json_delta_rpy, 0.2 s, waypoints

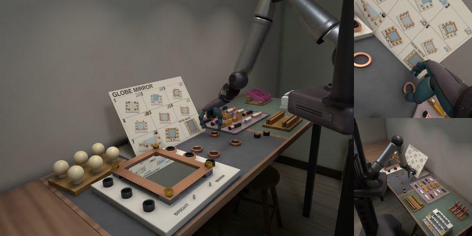R 388 356 52, 0 0 -100, 71 71 0, 57, tips 15 11 124, 24 83 125, 6 82 125, -10 40 66, -21 39 60. Base. Camera -599 739 436, 93 -22 -31, -24 -97 -6

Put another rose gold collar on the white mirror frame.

{"arm": {"position": {"x": 10.3, "y": -16.5, "z": -14.9}, "rotation": {"roll": 0.0, "pitch": 0.0, "yaw": -0.6}, "thumb": {"thumb_x": 0.1, "thumb_y": -0.4, "thumb_z": 0.0}, "index": {"index_x": 0.0, "index_y": 0.4, "index_z": 0.0}, "middle": {"middle_x": 0.0, "middle_y": -0.1, "middle_z": 0.0}, "ring": {"ring_x": -0.1, "ring_y": 0.1, "ring_z": 0.0}, "little": {"little_x": -0.1, "little_y": 0.1, "little_z": -0.7}}, "base": {"forward": 0.0, "left": -0.1, "turn_left": 0.0}}
